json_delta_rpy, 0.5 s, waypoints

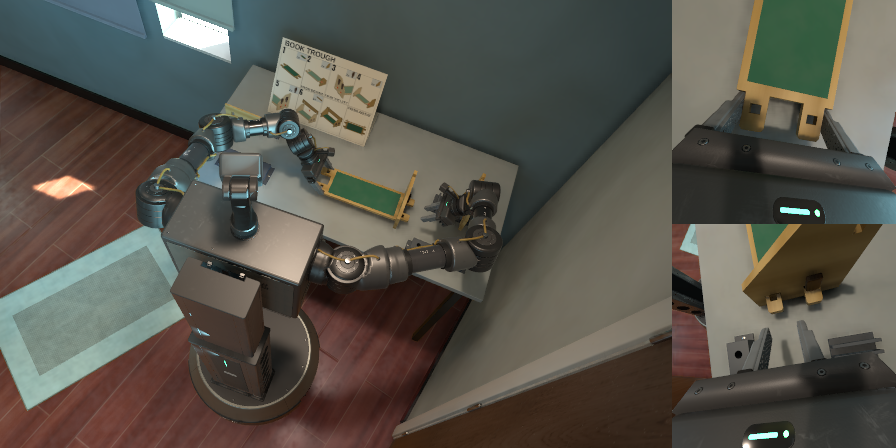R 510 -460 90, 2 59 -81, 100 -4 0, 36. L 543 -79 30, -1 -53 -85, -100 2 0, 97. Base. Camera -431 -278 1569, 47 6 -88, 32 -94 10

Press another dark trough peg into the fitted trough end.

{"right": {"position": {"x": -102.9, "y": -87.6, "z": 3.4}, "rotation": {"roll": -0.2, "pitch": 0.2, "yaw": -1.0}}, "left": {"position": {"x": 0.0, "y": 0.0, "z": 0.5}, "rotation": {"roll": -0.2, "pitch": -0.1, "yaw": 0.0}, "grip": 0.79}}
